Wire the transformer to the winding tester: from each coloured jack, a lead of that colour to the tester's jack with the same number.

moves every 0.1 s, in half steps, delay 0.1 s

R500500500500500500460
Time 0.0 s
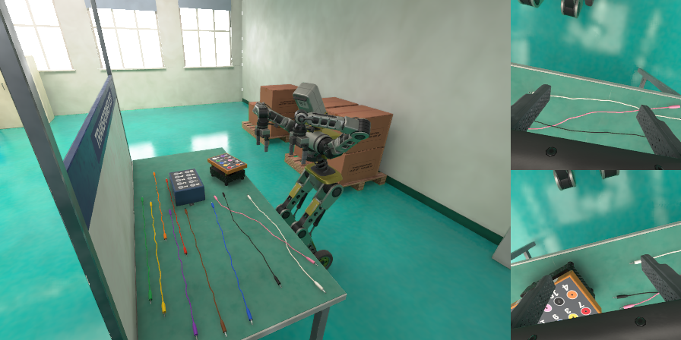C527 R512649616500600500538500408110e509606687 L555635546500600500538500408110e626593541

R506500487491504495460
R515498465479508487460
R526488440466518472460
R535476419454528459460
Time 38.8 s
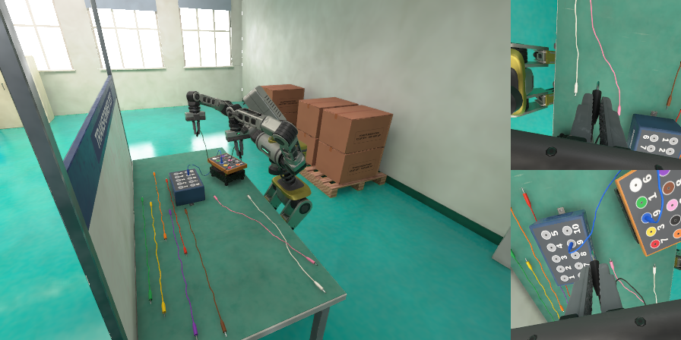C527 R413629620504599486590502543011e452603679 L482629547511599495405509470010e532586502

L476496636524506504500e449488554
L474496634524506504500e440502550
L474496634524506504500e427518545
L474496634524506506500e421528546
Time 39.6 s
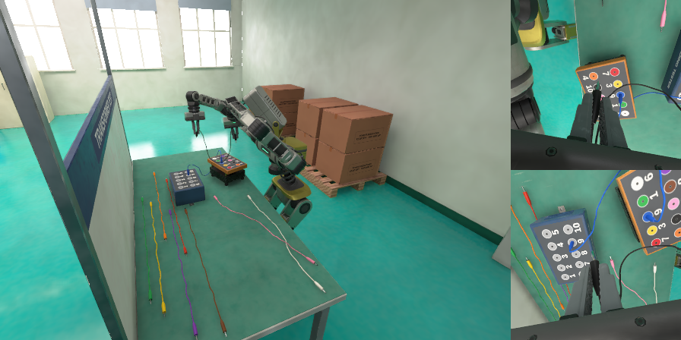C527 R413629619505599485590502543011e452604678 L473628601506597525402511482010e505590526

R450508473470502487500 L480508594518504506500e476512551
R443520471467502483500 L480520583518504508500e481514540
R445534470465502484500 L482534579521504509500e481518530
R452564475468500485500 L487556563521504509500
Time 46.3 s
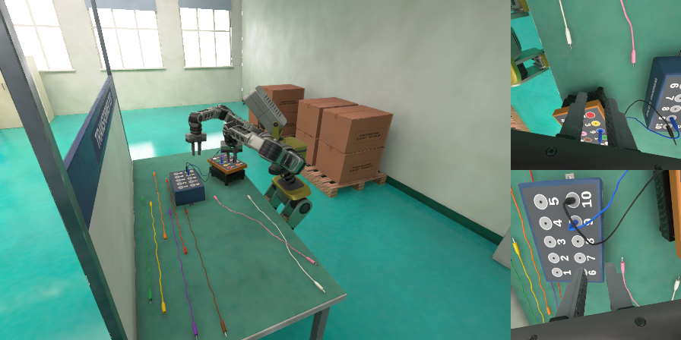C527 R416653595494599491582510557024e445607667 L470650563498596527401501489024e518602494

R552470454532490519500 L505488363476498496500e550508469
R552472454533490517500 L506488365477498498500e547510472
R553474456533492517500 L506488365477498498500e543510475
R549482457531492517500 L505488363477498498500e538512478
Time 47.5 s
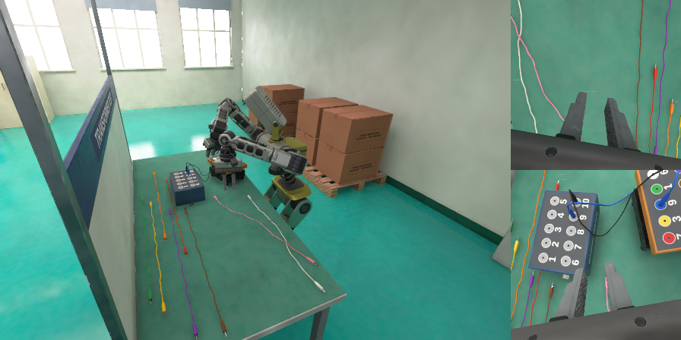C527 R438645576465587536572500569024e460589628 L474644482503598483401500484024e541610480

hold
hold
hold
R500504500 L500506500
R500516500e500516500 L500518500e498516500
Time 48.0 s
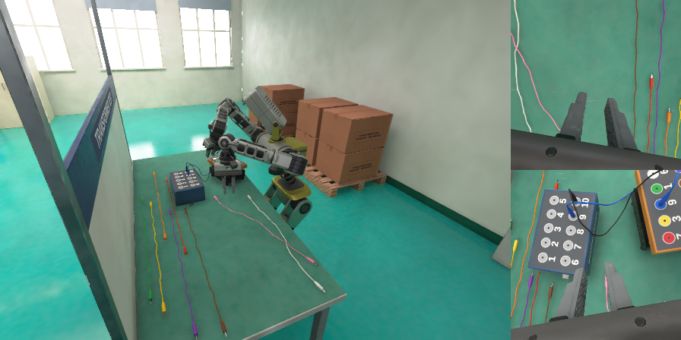C527 R438645576466587536572500569024e459589628 L474645478503598480401500484024e541611480

R500534500e502534500 L500534500e498534500
R500548500e500546500 L500546500e498546500
R500552500e498546499 L500552500e500548498
R500550500e498544499 L500550500e500546498
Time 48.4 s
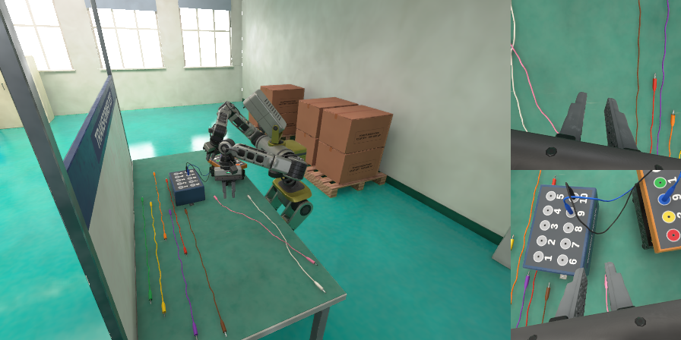C527 R438652576466587536572500569024e459595628 L474652478503598480401500484024e541617480

R500544500e500542500 L500544500e498542500
R500532500e502540501 L500532500e497536503
R502514500e504524501 Le497522505
hold
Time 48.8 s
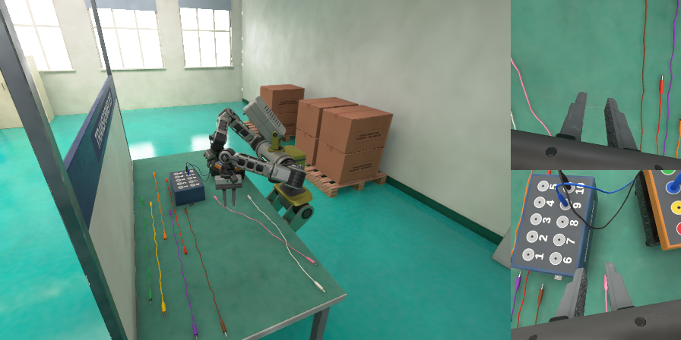C527 R438661576466587536572500569024e459605628 L474661478503598480401500484024e542626480

hold
hold
hold
R506482492502500501500 L521518485497494497500
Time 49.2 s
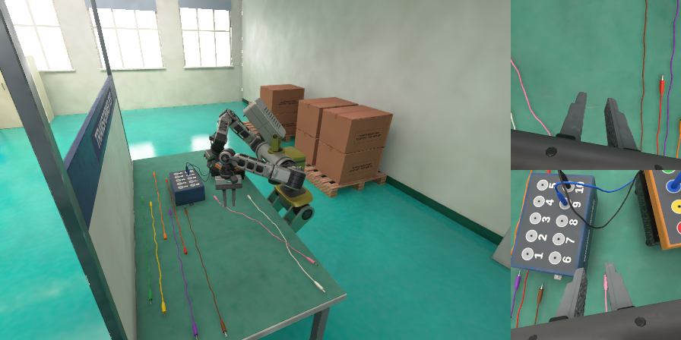C527 R438661576466587536572500569024e460606628 L474661478503598480401500484024e541627480

R516464482505500505500 L545534466493490496500
R540470453506500509500e552482444 L569552446490486494500
R555496433508498508500e562490419 L583562436488482493500
R552538437511498510500e546512419 L592568430485480491500
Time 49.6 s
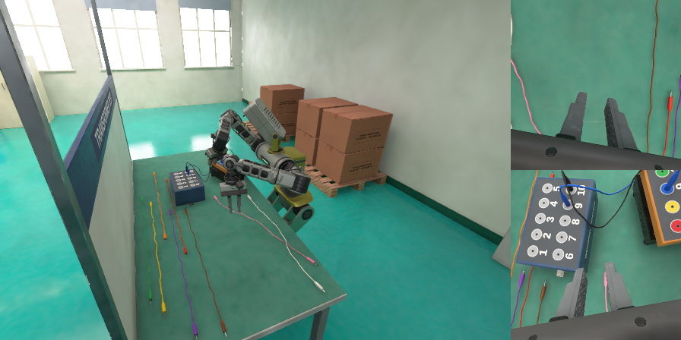C527 R442656571464585538572500569024e465604622 L483668472507597476402502478024e548632477

R538576453511500510500e521530429 L592568430483482490500
R522598474509500510500e500542442 L593566434483482490500
R511606487508500508500e490546453 L595566435484482492500
R505610495508500506500e489550457 L599564442481480490500
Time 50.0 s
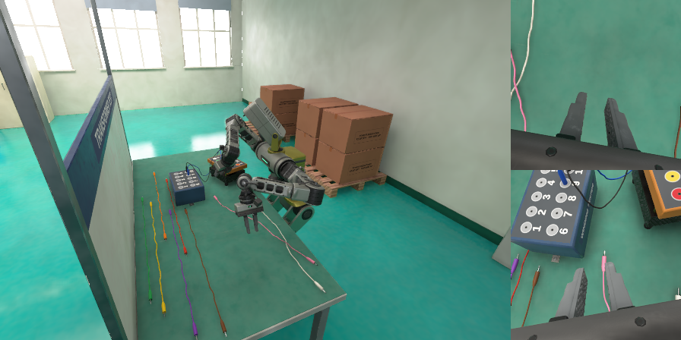C527 R451670561457579545572500569024e471609606 L503682457518593467407505464024e564643474

R501604498508500506500e486554460 L601562452479480489500
R500588500506498507500e484552469 L593550469477484489500
R500570502503498505500e478550479 L581540484479486489500
R500558502503500505500e481546482 L573532494481488488500e546536519
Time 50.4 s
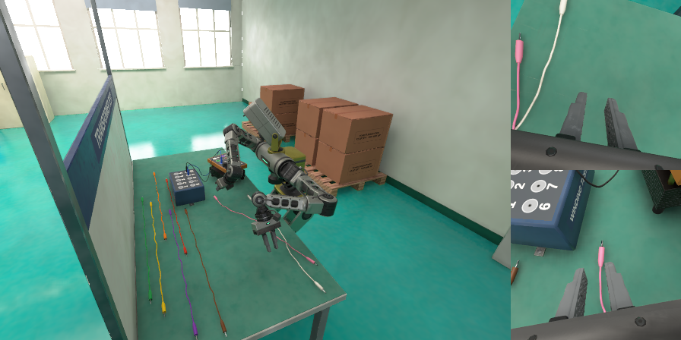C527 R452691560453574549572499570024e468620598 L523695447529585456413505451024e579657476

R500542500e488534486 L558524502483490490500e537514518
R500524498e494522491 L543512508486492493500e528496514
R498514500500500500500e493516496 L532506513488494495500e521488511
R500512500e493514498 L532506515490496494500e519488510
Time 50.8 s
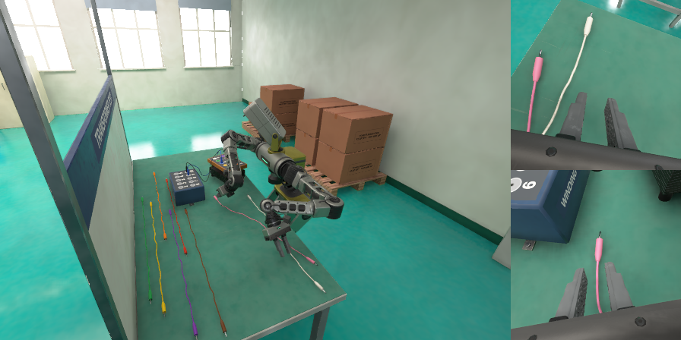C527 R452701560451571550572500569024e465628595 L536700447538577449417503444024e587662480

R500514500502500501500e493516498 L532508515490496492500e519488510
R500512500e493516498 L534508514490494492500e517486510
R500508500e496508499 L545508522485494491500e522476513
L555510532481492490500e523466517
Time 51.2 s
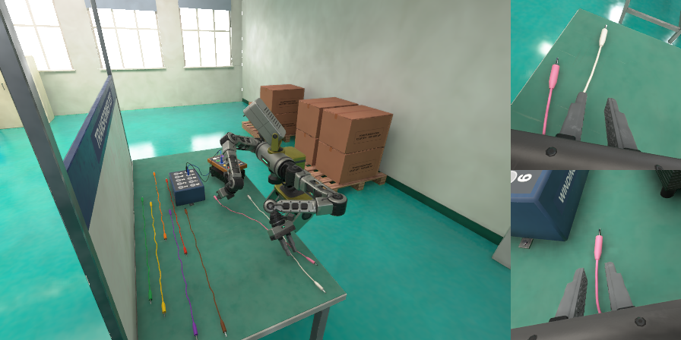C527 R452703560451570551572500570024e464631594 L543701450543571444419503441024e591659482

L556508534481492488500e518460514
L546506528485494489500e511464510
L532504519490496492500e508478506
L516502508e503488503
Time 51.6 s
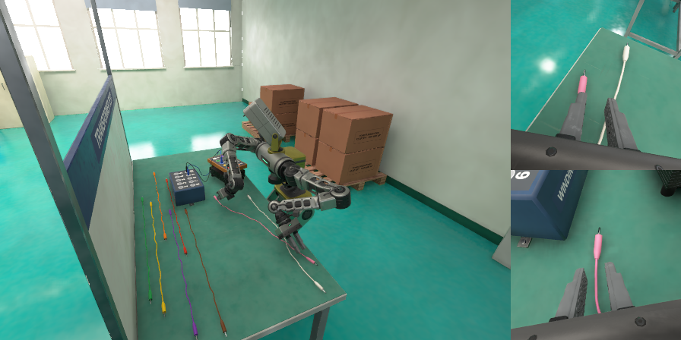C527 R452704560451570551572500569024e464631594 L553703456550560438422500437024e595651485

hold
hold
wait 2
L500502502
hold
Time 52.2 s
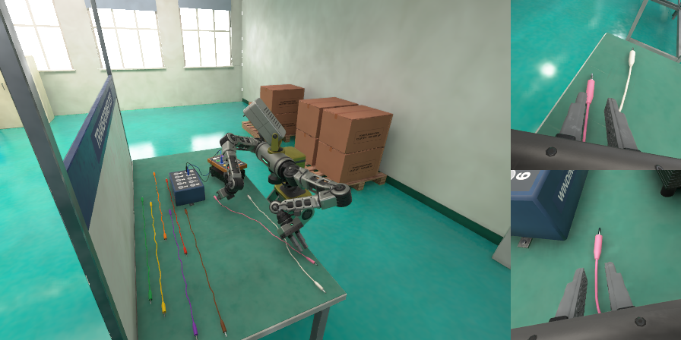C527 R452704560451570551572500570024e464631594 L556703457552557437423500436024e596650485

hold
hold
R491504513500502500500 L507504494500498500497
R482508525500504500500 L516508488
R472510538500506500500 L524508482500496500500
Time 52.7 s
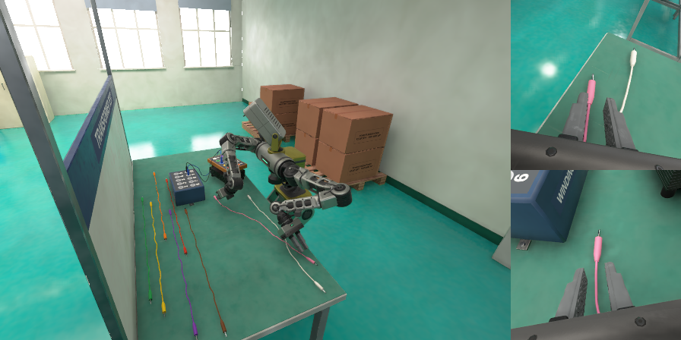C527 R450704562451570552573500569024e463631595 L557704457553557437424500436021e596650485

R467512543500508500500 L527510477500494500500
R467518543500508500500 L529518474500494500500
R472524536500506500500 L527524477500494500500
R484524520500504500500e489506507 L517526487
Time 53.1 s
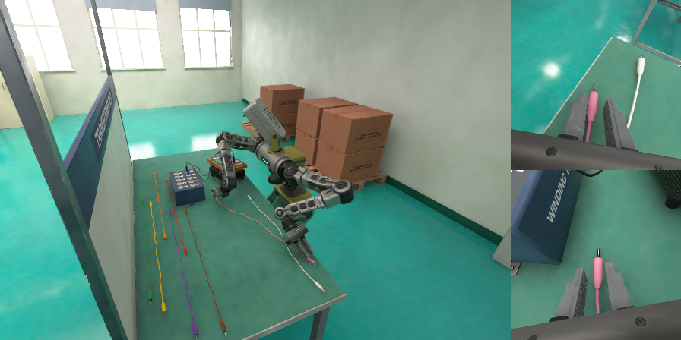C527 R444707570454571554576500565024e457631601 L562706452555557439426500433021e598647488

R496522507e499508496 L505524497
R500520500e500510494 L500520500
R500516500 L500516500
hold
